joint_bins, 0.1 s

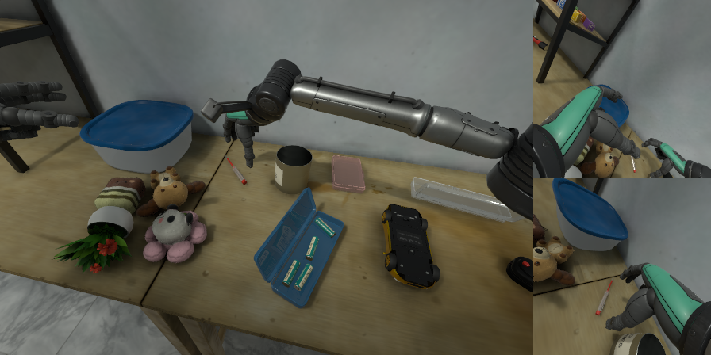R joints 107 26 -90 83 63 -55 41, 680 0 98, 10 4 -99, 91 41 11, 84, tips 15 -3 124, 24 96 125, 6 96 125, -10 40 66, -21 39 60. L joints -16 79 37 130 41 -24 126, 578 257 256, 56 -80 -21, -82 -57 -2, 96, tips 15 12 123, 23 -106 124, 6 -106 125, -10 -40 67, -21 -39 60. Torso joints 120. Base. Head -6 25. Camera 223 -9 416, 74 -9 -67, -10 -99 3

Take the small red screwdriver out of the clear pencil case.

127 125 128 123 131 127 125 222 128 128 128 128 128 128 128 128 128 128 128 128 128 128 128 128 128 128 128 128 128 128 255 128 128 128 128 128 128 128 128 128 128 128 128 128 128 128 128 128 128 128 128 128
